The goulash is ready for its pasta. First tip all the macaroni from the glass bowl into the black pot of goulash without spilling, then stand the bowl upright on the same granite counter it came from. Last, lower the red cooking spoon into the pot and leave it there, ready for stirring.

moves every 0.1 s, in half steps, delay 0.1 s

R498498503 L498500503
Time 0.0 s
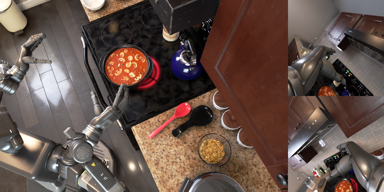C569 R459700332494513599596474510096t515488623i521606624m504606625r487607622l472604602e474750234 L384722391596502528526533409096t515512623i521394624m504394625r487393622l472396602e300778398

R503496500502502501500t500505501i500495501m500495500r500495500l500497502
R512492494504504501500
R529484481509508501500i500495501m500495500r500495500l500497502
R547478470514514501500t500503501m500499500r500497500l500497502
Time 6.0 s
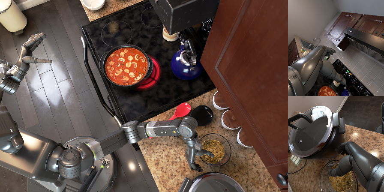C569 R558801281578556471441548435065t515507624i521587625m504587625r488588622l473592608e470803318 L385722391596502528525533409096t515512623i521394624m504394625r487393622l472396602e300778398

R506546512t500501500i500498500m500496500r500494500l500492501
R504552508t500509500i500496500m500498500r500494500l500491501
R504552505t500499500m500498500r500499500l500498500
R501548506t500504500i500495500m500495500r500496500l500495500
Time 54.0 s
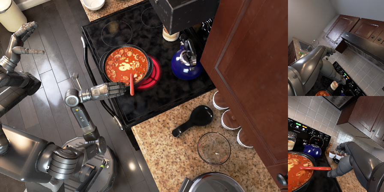C569 R453784370568567530571430496083t515498625i521596625m504596625r487596621l473597606e420826304 L384703391596502528525533409096t515512623i521394624m504394625r487393622l472396602e337786379

hold
hold
hold
hold
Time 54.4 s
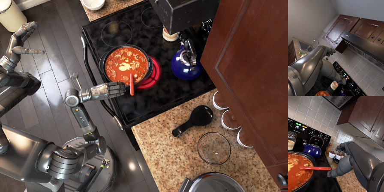C569 R453784370568567530571430496083t515498625i521596625m504596625r487596621l473597606e420826304 L384703391596502528525533409096t515512623i521394624m504394625r487393622l472396602e337786379

hold
hold
hold
hold
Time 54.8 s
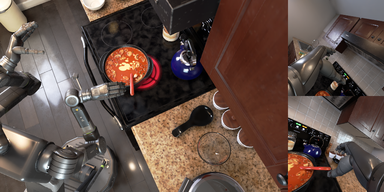C569 R453784370568567530571430496083t515498625i521596625m504596625r487596621l473597606e420826304 L384703391596502528525533409096t515512623i521394624m504394625r487393622l472396602e337786379

hold
hold
hold
hold
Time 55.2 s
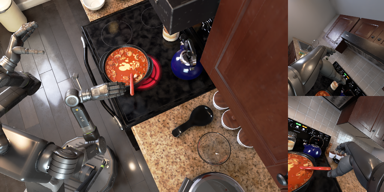C569 R453784370568567530571430496083t515498625i521596625m504596625r487596621l473597606e420826304 L384703391596502528525533409096t515512623i521394624m504394625r487393622l472396602e337786379

hold
hold
hold
hold
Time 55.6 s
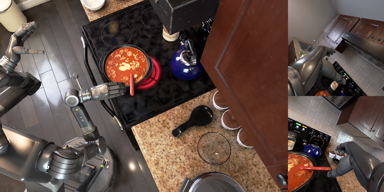C569 R453784370568567530571430496083t515498625i521596625m504596625r487596621l473597606e420826304 L384703391596502528525533409096t515512623i521394624m504394625r487393622l472396602e337786379

hold
hold
hold
hold
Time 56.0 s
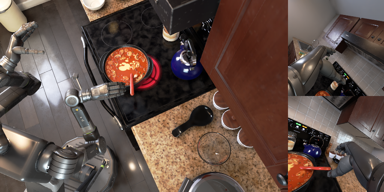C569 R453784370568567530571430496083t515498625i521596625m504596625r487596621l473597606e420826304 L384703391596502528525533409096t515512623i521394624m504394625r487393622l472396602e337786379

hold
hold
hold
hold
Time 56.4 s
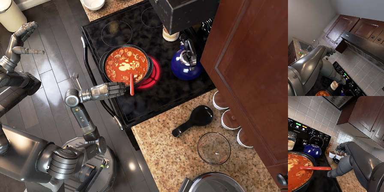C569 R453784370568567530571430496083t515498625i521596625m504596625r487596621l473597606e420826304 L384703391596502528525533409096t515512623i521394624m504394625r487393622l472396602e337786379

hold
hold
hold
hold
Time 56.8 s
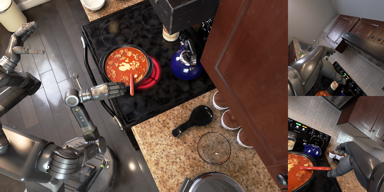C569 R453784370568567530571430496083t515498625i521596625m504596625r487596621l473597606e420826304 L384703391596502528525533409096t515512623i521394624m504394625r487393622l472396602e337786379

hold
hold
hold
hold
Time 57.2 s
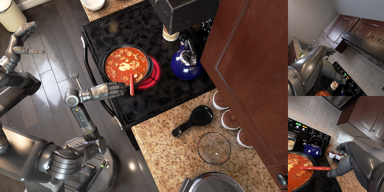C569 R453784370568567530571430496083t515498625i521596625m504596625r487596621l473597606e420826304 L384703391596502528525533409096t515512623i521394624m504394625r487393622l472396602e337786379

hold
hold
hold
hold
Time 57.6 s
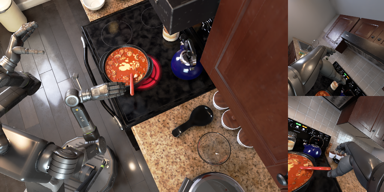C569 R453784370568567530571430496083t515498625i521596625m504596625r487596621l473597606e420826304 L384703391596502528525533409096t515512623i521394624m504394625r487393622l472396602e337786379

hold
hold
hold
hold
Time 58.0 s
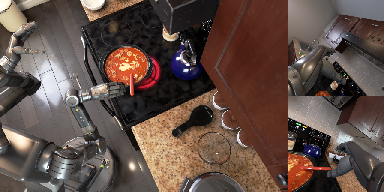C569 R453784370568567530571430496083t515498625i521596625m504596625r487596621l473597606e420826304 L384703391596502528525533409096t515512623i521394624m504394625r487393622l472396602e337786379

done
